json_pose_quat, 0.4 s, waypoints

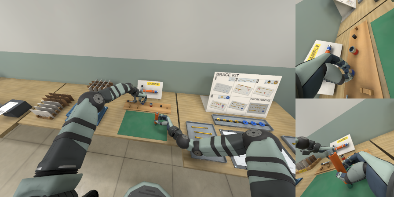R 512 9 70, 23 94 -23, 97 -24 1, 16, tips 13 25 104, 18 53 105, 3 53 105, -11 51 102. L 683 135 35, 1 0 -100, -66 76 0, 13, tips 12 -25 105, 20 -51 106, 6 -51 105, -8 -34 52. Base. Camera 137 12 611, 71 11 -69, 15 -99 0
{"right": {"position": [0.512, 0.009, 0.070], "rotation": [0.381, -0.616, -0.485, -0.490], "gripper": 0.016, "thumb": [0.013, 0.025, 0.104], "index": [0.018, 0.053, 0.105], "middle": [0.003, 0.053, 0.105], "ring": [-0.011, 0.051, 0.102]}, "left": {"position": [0.683, 0.135, 0.035], "rotation": [0.003, -0.350, 0.937, 0.000], "gripper": 0.013, "thumb": [0.012, -0.025, 0.105], "index": [0.020, -0.051, 0.106], "middle": [0.006, -0.051, 0.105], "ring": [-0.008, -0.034, 0.052]}, "base": [0.000, 0.000, 0.000]}

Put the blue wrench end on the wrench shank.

{"right": {"position": [0.511, 0.009, 0.070], "rotation": [0.381, -0.617, -0.485, -0.489], "gripper": 0.001, "thumb": [0.014, 0.047, 0.095], "index": [0.017, 0.040, 0.100], "middle": [0.004, 0.048, 0.103], "ring": [-0.010, 0.047, 0.101]}, "left": {"position": [0.682, 0.135, 0.055], "gripper": 0.000, "thumb": [0.014, -0.031, 0.103], "index": [0.019, -0.047, 0.105], "middle": [0.005, -0.048, 0.104], "ring": [-0.008, -0.035, 0.050]}}
